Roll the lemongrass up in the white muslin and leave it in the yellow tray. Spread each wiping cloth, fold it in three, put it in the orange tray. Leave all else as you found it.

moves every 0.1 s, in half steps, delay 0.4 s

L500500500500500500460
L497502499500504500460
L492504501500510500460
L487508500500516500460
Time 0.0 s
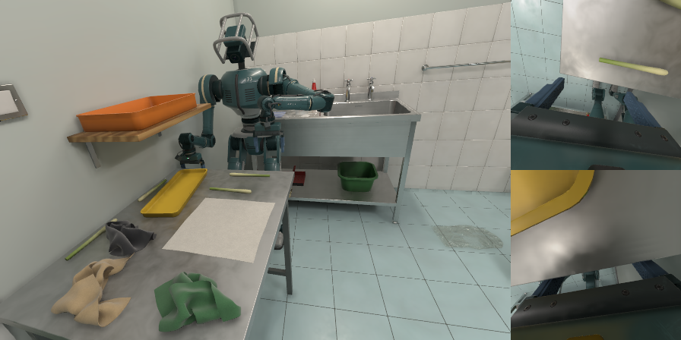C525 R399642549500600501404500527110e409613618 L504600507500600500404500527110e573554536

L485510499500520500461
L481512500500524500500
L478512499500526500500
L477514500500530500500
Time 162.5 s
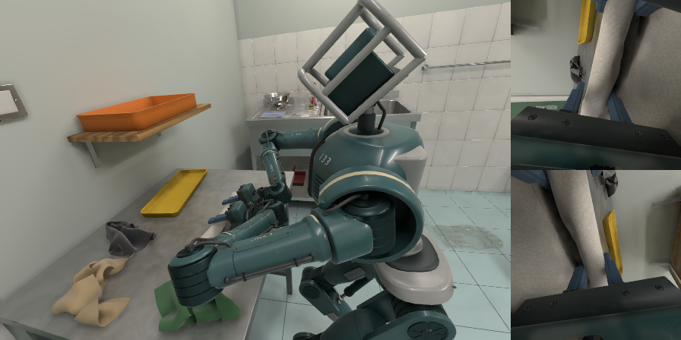C525 R459620429409534525467406509028e506581487 L454618400409533526532594490042e465583323

L513494495
hold
hold
hold
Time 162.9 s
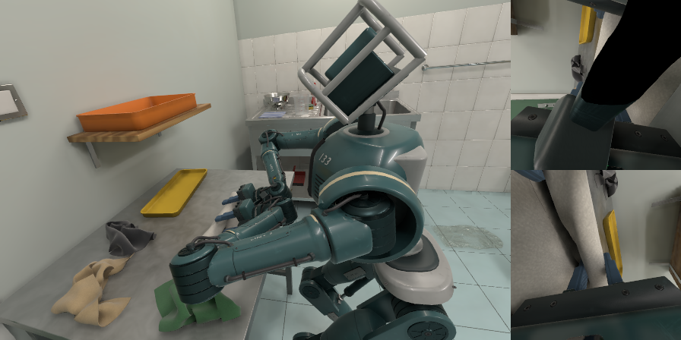C525 R459620429409534525467406509028e506581487 L460616398410534525533594490042e465584325

L500498500500500494528
L501496502497500486500
L500494500494500483500
L500494500493500479500
L500494500493500475500e500484487
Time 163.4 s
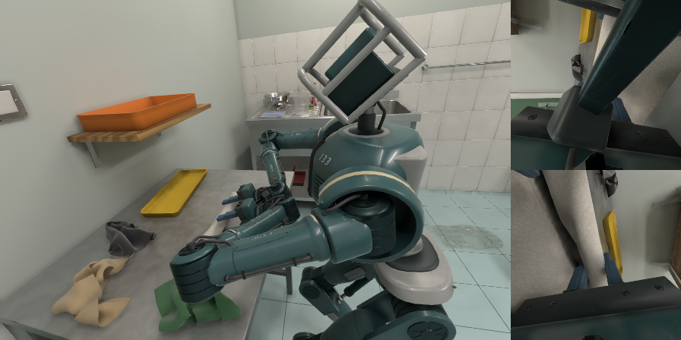C525 R459620429409534525467406509028e506581487 L461615398410535525533594490043e465584325

L500492500493500473500
L500490500492500471500
L500490500491500467500
L498492501490500465500
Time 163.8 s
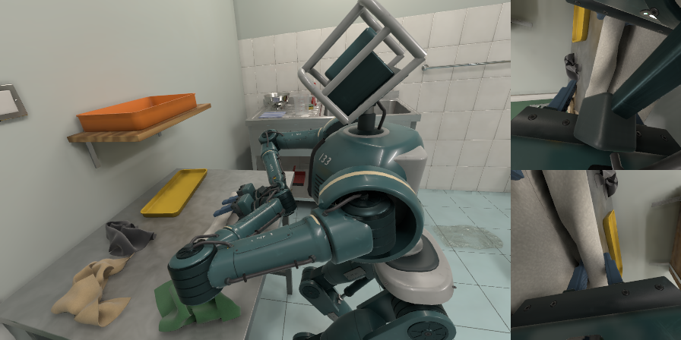C525 R459620429409534525467406509028e506581487 L461614398416548523547588487070e465581323

L494492502490500465500
L492494503490500465500
L491496503490500463500
L489496504488500464500
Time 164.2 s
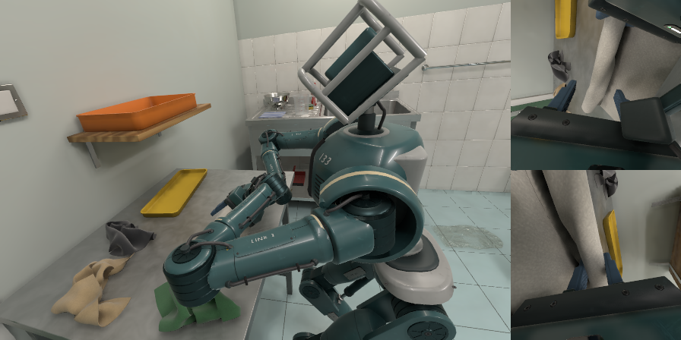C525 R459620429409534525467406509028e506581487 L461612398429567520565574482070e465578320

L491494503490500465500
L491494503490500465500
L491494503490500465500e497486510
L491496503490500465500e497476516
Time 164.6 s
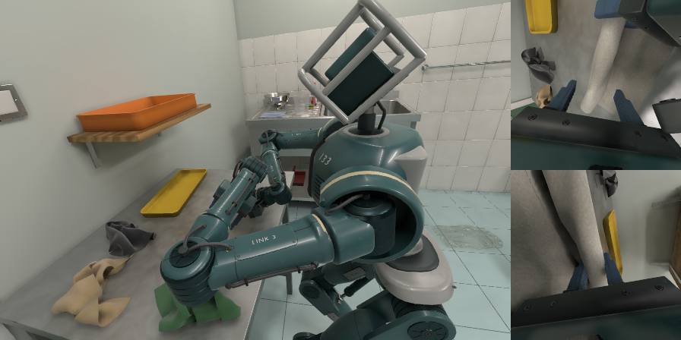C525 R459620429409534525467406509028e506581487 L459611399450585514582552477070e464576320

L490496501490500465500e497472516
L492500503490500465500e496482520
L492502503490500465500e496488520
Re500500500 L491506503490500465500e498484524
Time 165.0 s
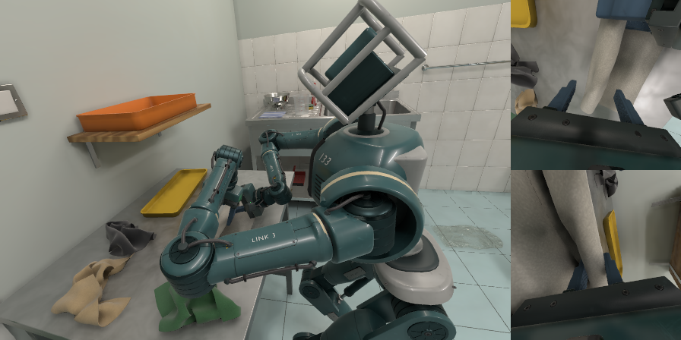C525 R459620428409534525467406509028e506581487 L457610399474596507593527474070e464573323

L488506502490500465500e498478530
L490504501490500465500e498482532
L491502503491500467500e500482532
L491504503492500469500e500482538
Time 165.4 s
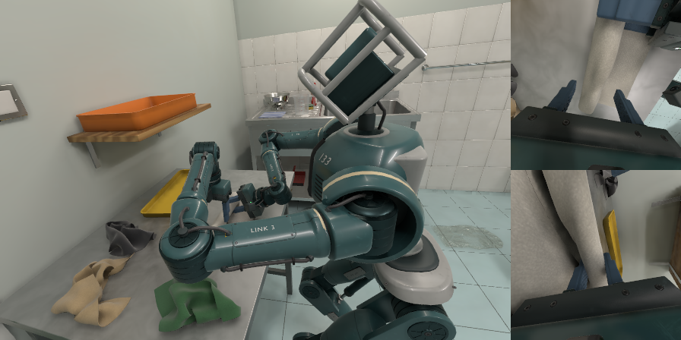C525 R459620429409534525467406509028e506581487 L455610400500600500596500473070e463569327

L492502503491500474500e503484533
L494500502492500477500e503488533
L494500502494500481500
L494502502495500485500e503498527
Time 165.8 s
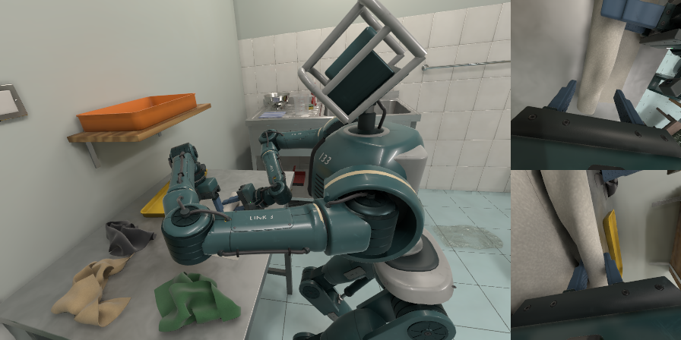C525 R459620428409534525467406509028e506581487 L453611401525596493593474474070e463566334

L496502501495500487500
hold
hold
hold
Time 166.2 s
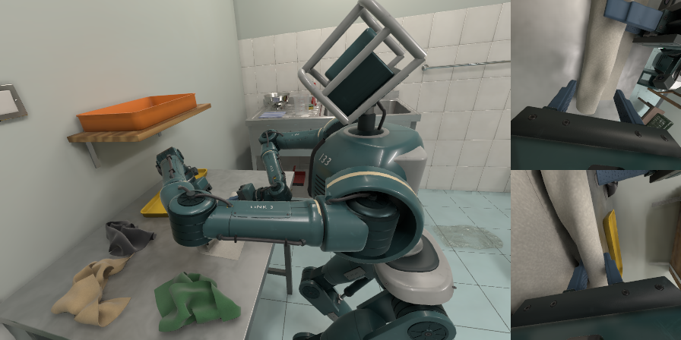C525 R459620429409534525467406509028e506581487 L451611401541590488587457476070e464564341

L505512496
L511526494
L517536494
L519536494
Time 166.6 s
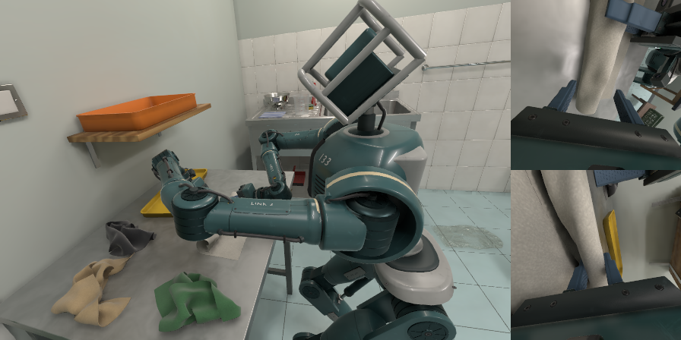C525 R459620428409534525467406509028e506581487 L451611401545588487585453476070e464564343

L517534494e500510481
L513528495502500499500
L509516497
L504506499
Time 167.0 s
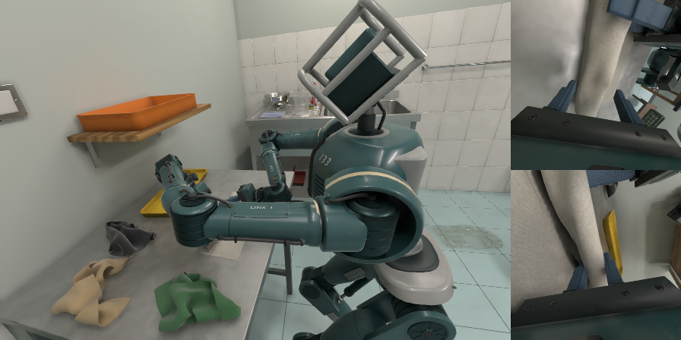C525 R459620429409534525467406509028e506581487 L454617400545588487585453476070e463568340

hold
hold
L500500500
L500500500500500500497
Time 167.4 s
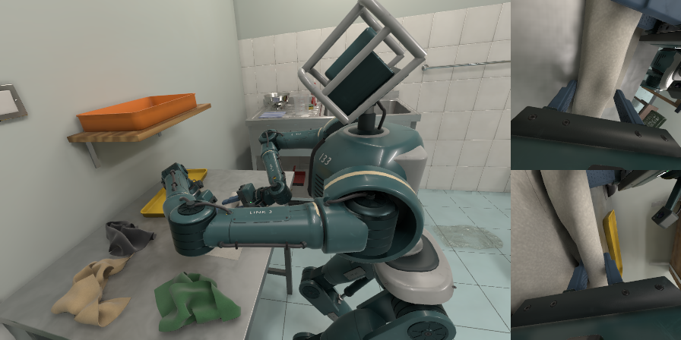C525 R459620429409534525467406509028e506581487 L456622399545588488585453476070e463569338

hold
L500500500500500500497
hold
L500500500500500500497
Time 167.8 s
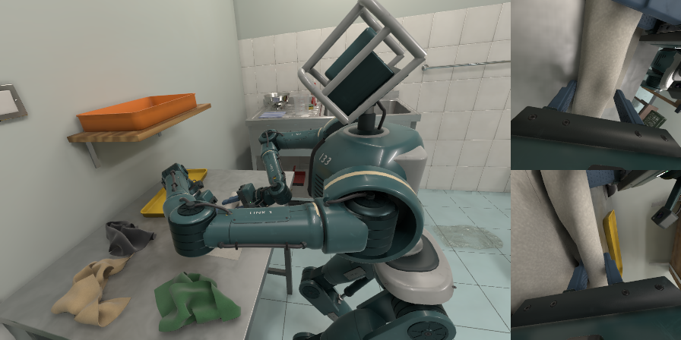C525 R459620429409534525467406509028e506581487 L456622399545588488585453476067e463569338

hold
L500500500500500500497
hold
L500500500500500500497
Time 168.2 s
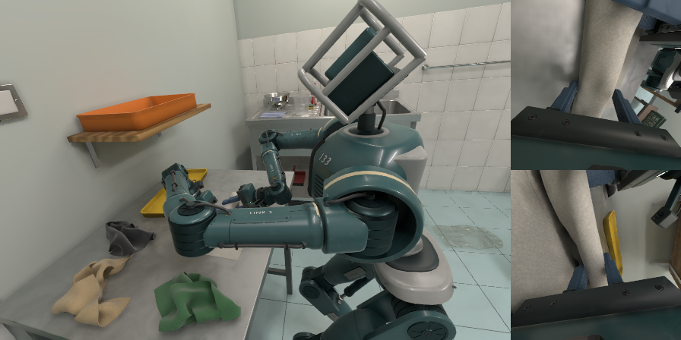C525 R459620429409534525467406509028e506581487 L456622399545588488585453476061e463569338

hold
L500500500500500500497
hold
L500500500500500500497
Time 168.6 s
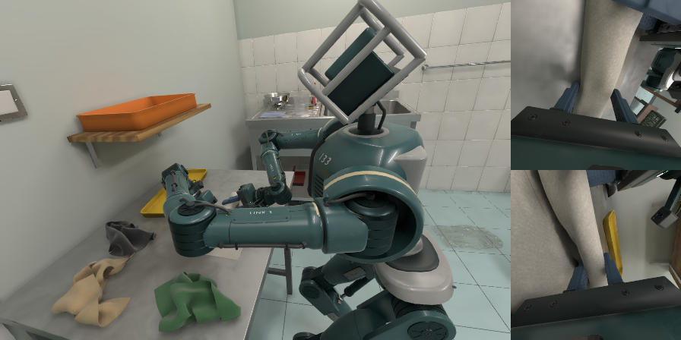C525 R459620429409534525467406509028e506581487 L456622399545588488585453476055e463569338

hold
L500500500500500500497
hold
L500500500500500500497
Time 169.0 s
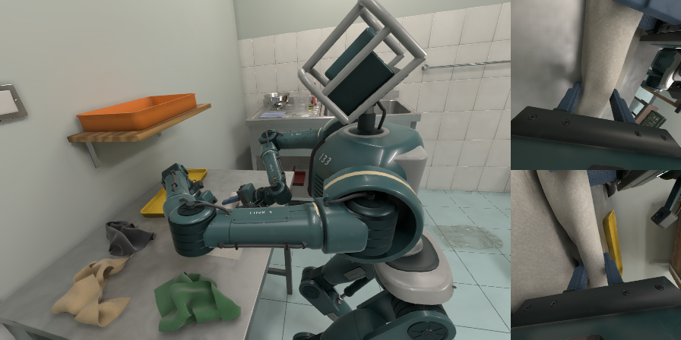C525 R459620429409534525467406509028e506581487 L456622399545588488585453476049e463569338

hold
L502500499500500500497
hold
L500498500500500500497
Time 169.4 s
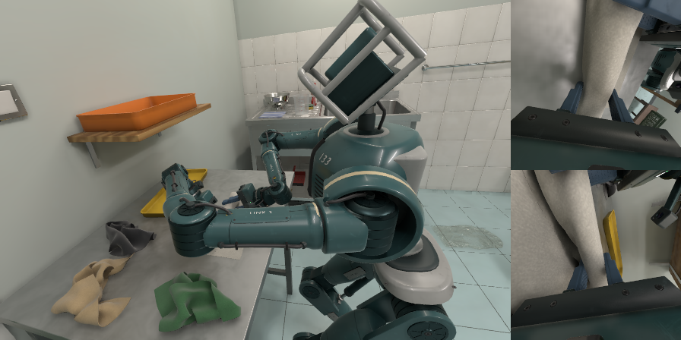C525 R459620428409534525467406509028e506581487 L456622399545588488585453476043e463569338

hold
L500500500500500500497
hold
L500500500500500500497
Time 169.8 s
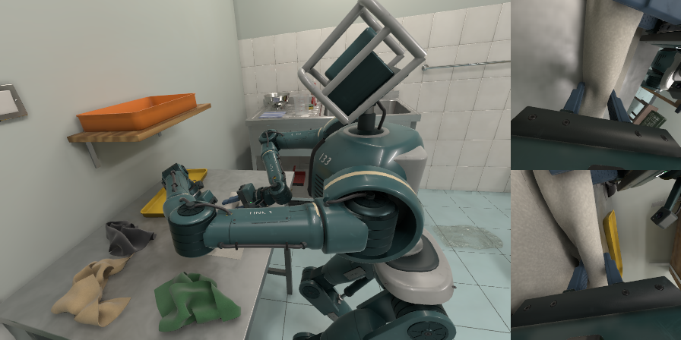C525 R459620428409534525467406509028e506581487 L456622399545588488585453476037e463569338

hold
L500500500500500500497
hold
L500500500500500500497
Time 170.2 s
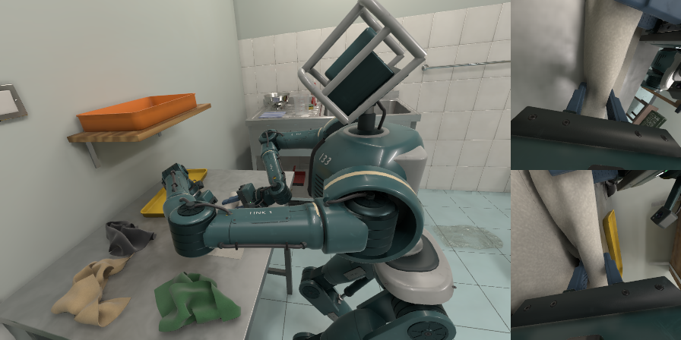C525 R459620429409534526467406510028e506581487 L456622399545588488585453476033e463569338

hold
L500500500500500500497
hold
L500500500500500500497
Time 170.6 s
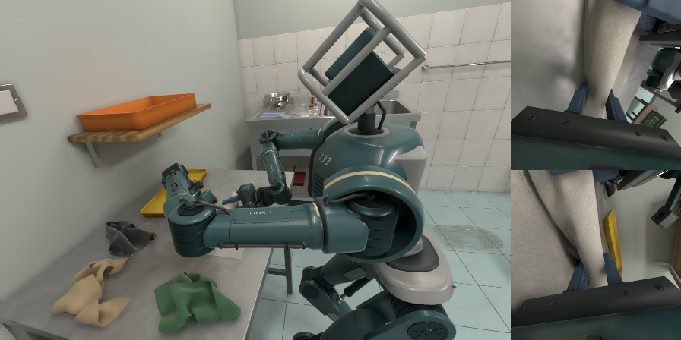C525 R459620429409534526467406510028e506581487 L456622399545588488585453476032e463569338

hold
hold
hold
hold
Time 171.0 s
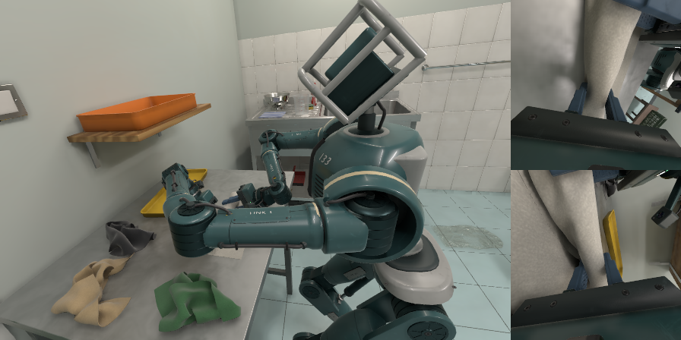C525 R459620429409534526467406510028e506581487 L456622399545588488585453476032e463569338

hold
hold
hold
hold
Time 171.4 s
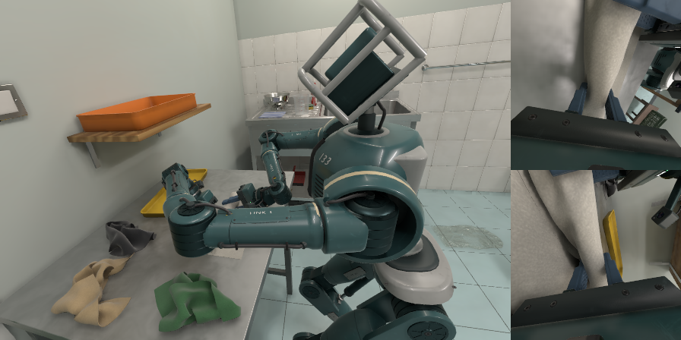C525 R459620429409534526467406510028e506581487 L456622399545588488585453476031e463569338

hold
hold
hold
hold
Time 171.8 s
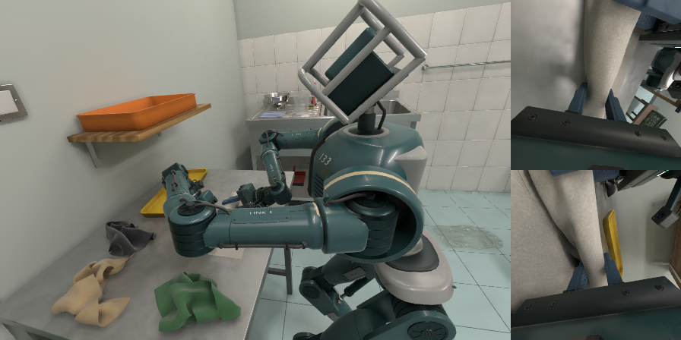C525 R459620429409534525467406510028e506581487 L456622399545588488585453476031e463569338

hold
hold
hold
R500500500500500500512
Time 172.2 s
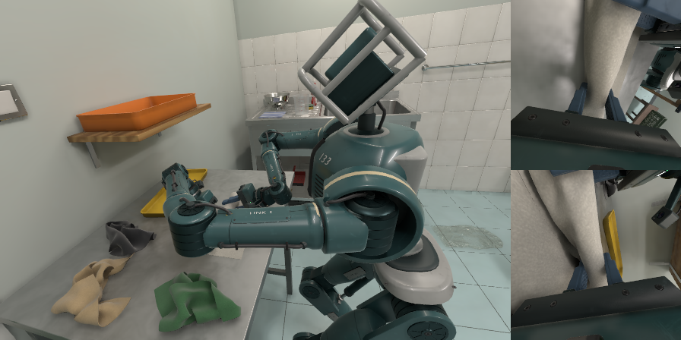C525 R459620429409534525467406510028e506581487 L456622399545588488585453476031e463569338

hold
hold
L500502500500500500497
hold
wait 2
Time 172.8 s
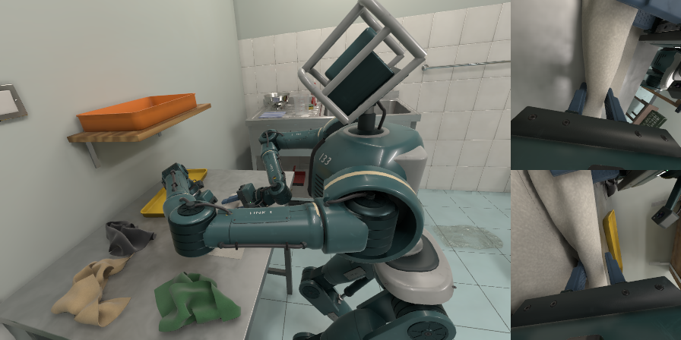C525 R459620429409534526467406510040e506581487 L456622399545589488585453476029e463569338

hold
hold
hold
R511496496
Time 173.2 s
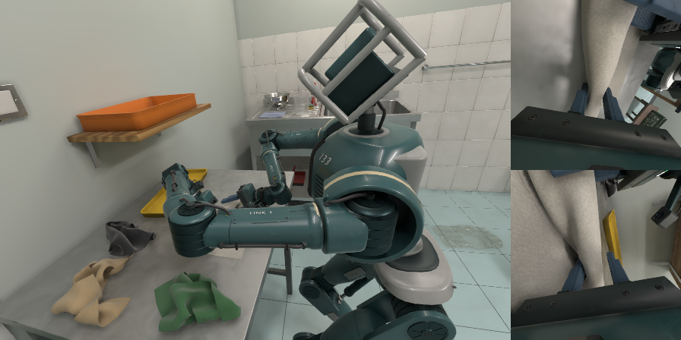C525 R459620429409534525467406510040e506581487 L456622399545588488585453476027e463569338

R523490492
R530488490
R532488489
R531488492
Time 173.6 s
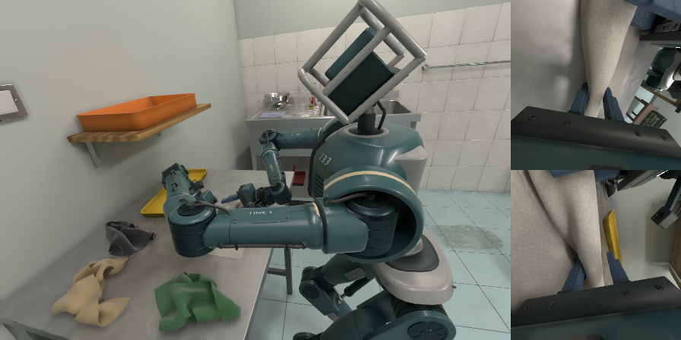C525 R459620429409534526467406510040e506581487 L456622399545588488585453476027e463569338

R525490493502500499500
R515494495
hold
hold
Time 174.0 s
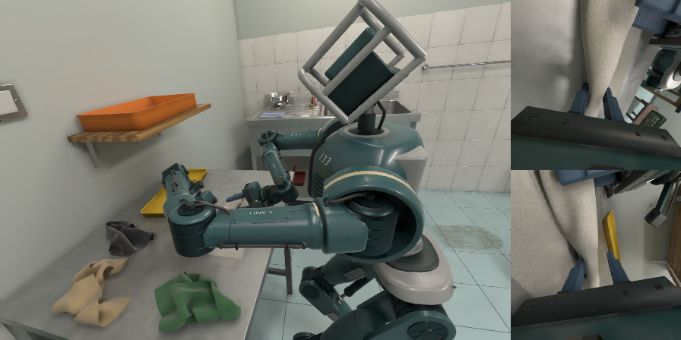C525 R466617427409534525467406510040e505582485 L456622399545588488585453476027e463569338

hold
hold
R500498500498500494530 L500500500502500506500
R502496499496500489500 L500500500504500511500
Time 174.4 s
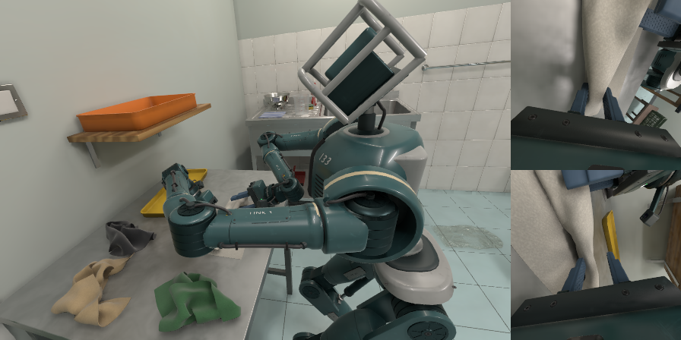C525 R469616426410534526467406509040e504582484 L456622399545588488585453476027e463569338

R502494499495500485500 L498500501505500515500
R500492500495500485500 L498500501505500515500
R500492500494500483500 L499502503504500518500
R502492499493500479500e506488511 L496502501505500521500
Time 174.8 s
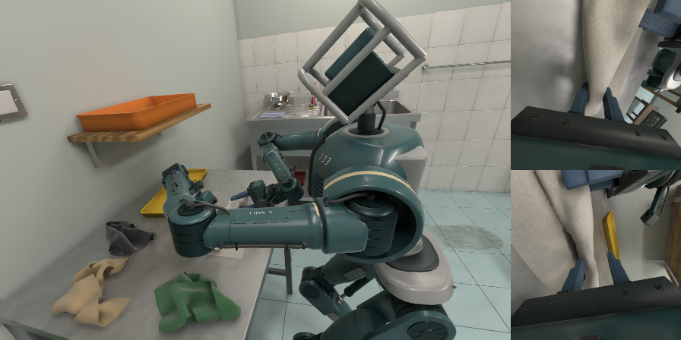C525 R469616426411537525465407510050e505582485 L456622399542590488586456475027e463569336

R502492499492500477500e506486511 L496500501506500523500
R502490499492500475500e507486514 L496500501508498525500
R498490501491500474500 L498500501509498526500
R496492501490500472500 L498500501508500529500
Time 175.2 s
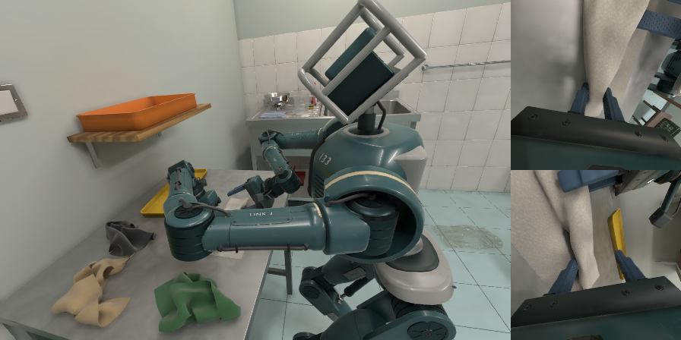C525 R469615426416549524453413513070e506580488 L456622399531595491591468474027e463567332

R494494502492500471500e506478511 L496500501508500531500
R494492502492500471500e505462513 L496500501508500529500
R494492500490500472500e505468509 L496500501508500529500e504486480
R494494500490500472500 L496498501510500528500
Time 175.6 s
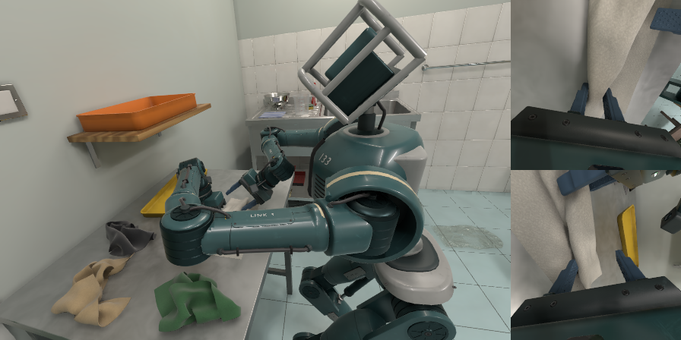C525 R469613426427565520437424518070e508578490 L455622400512599497596488473027e464564327

R492494503490498472500 L496498501510500530500
R492496503490498470500 L496502499508500531500
R492494503490500470500 L496498499508500531500
R492494501492500471500 L498498501508500529500
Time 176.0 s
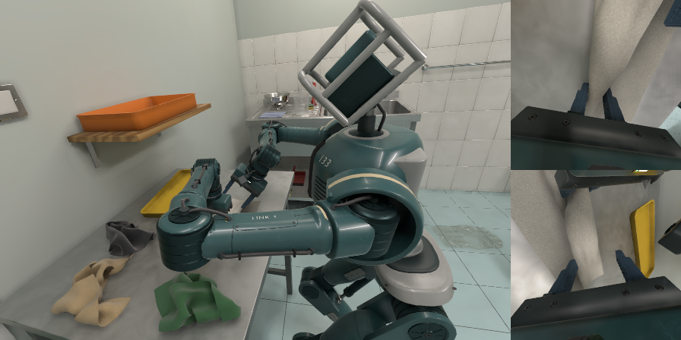C525 R467611426443581516423441522070e509572492 L455622400489599503596511473027e465561323

R492496501492500471500 L498500501508500529500e502492499
R492496503490500472500 L496498501508500529500
R492498503490500472500 L496498501508500531500
R491498503492500471500 L496498501508500531500
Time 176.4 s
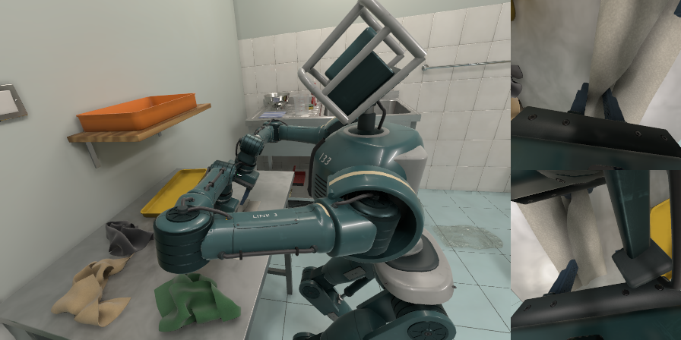C525 R466610427463592510411461525070e509571492 L454622400467594510590534475027e465560320

R491500503492500471500e492488488 L498498501508500529500
R492500503490500472500e492478488 L498498501508500529500
R491498503490500472500e491480486 L498498501508500531500
R490500501490500472500e487484479 L498498501510500530500
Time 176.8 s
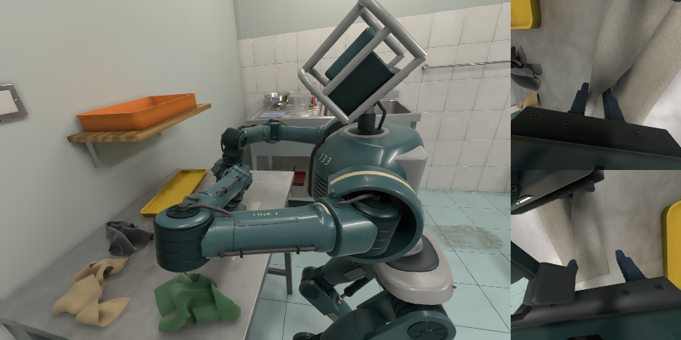C525 R464609427484599504405483527070e507572490 L453621400447583515580555477027e465560321

R490500501492500471500e489484480 L498498501510500528500
R492500503492500471500e485484475 L498496501508500529500
R492502503491500474500e488486479 L498496501508500529500
R492504503492500477500e485492475 L498496501509500526500
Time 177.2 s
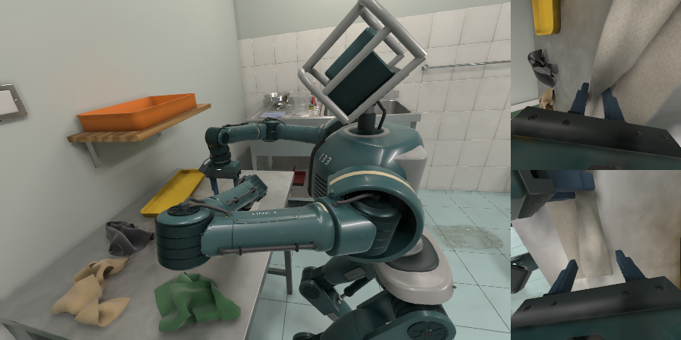C525 R462609428506600498404506527070e505568486 L453621400430569519566573481027e464562323

R492502503495500479500e487492475 L500496500508500523500
R494502502495500480500e487492475 L500498500505500521500
R494502502494500483500e490492478 L500498500504500518500
R496502501495500485500 L498498501503500516500
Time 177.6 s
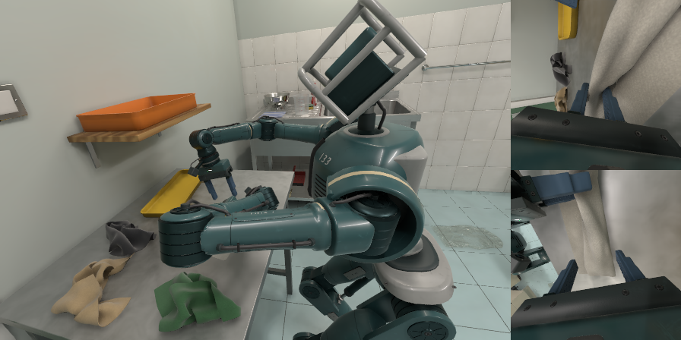C525 R460610428526596492408527526070e502565481 L452620400417551523549586486027e464564327

R496500501496500489500e492492482 L500498500505500513500
R497500499497500491500 L500498500504500511500
R498500501498500494500
hold
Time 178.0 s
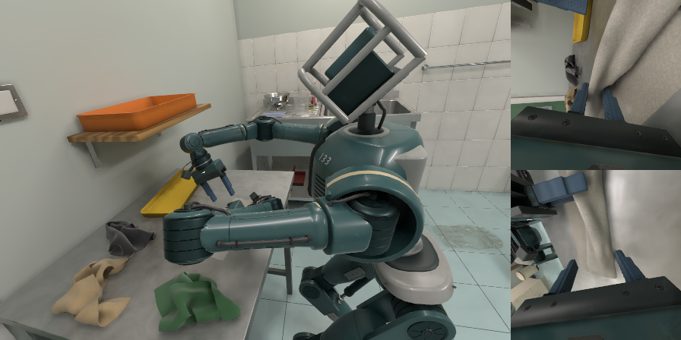C525 R459610429540591488413542525070e500564476 L452619400411537525536593490027e463567330

hold
hold
hold
R502502499501500504518
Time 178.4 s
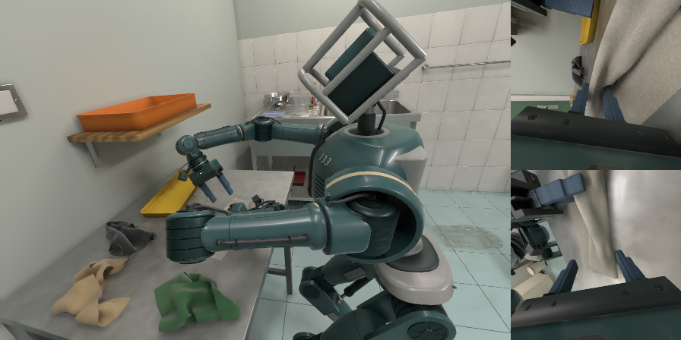C525 R459610429545588487415547524070e499563474 L452619401409531526530595492027e463568332

R504506499503500509500
R504506499505500513500
R504508499505500515500
R508508497506500517500
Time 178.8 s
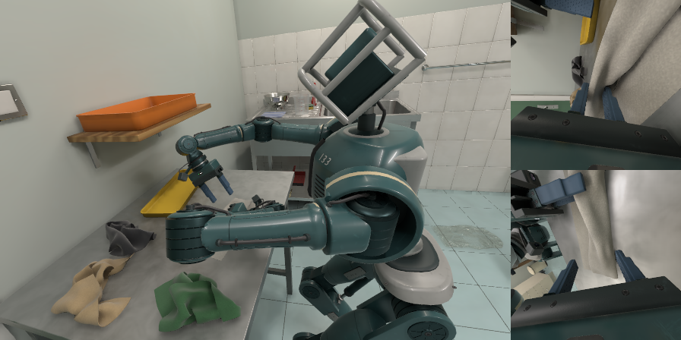C525 R459610428545589487415546524075e499563475 L452619401409531526530595492027e463568332

R508510497506500519500
R508510497505500520500e515488525
R508510497505500520500e514486523
R508508499506500519500
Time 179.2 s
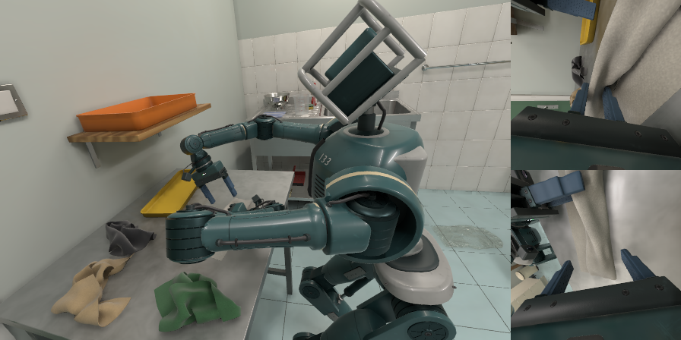C525 R460612428534593491410536526088e501562479 L452619401409531526530595492027e463568332

R508510497506500519500
R508512497506500519500
R508516497506500519500
R506526498506500519500
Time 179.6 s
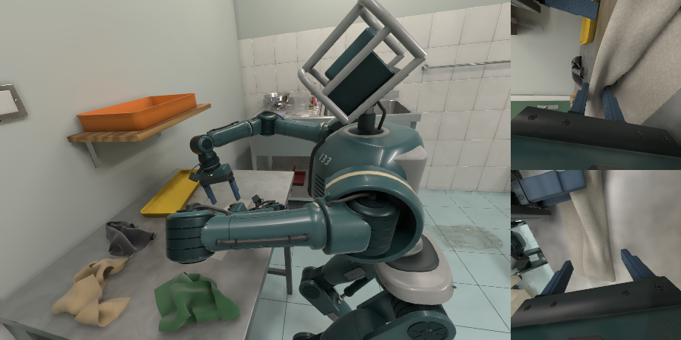C525 R462614428520598495406521527088e504560484 L452619401409531526530595492027e463568332

R504536499504500518500
R502542499502500512500
R501540502502500506500
R498532501
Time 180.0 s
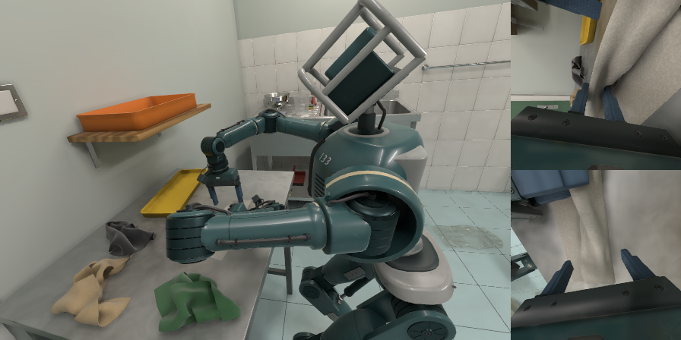C525 R463618427506600499404506527088e506559487 L452619401409531526530595492027e463568332

R500524500
R500512500
hold
hold
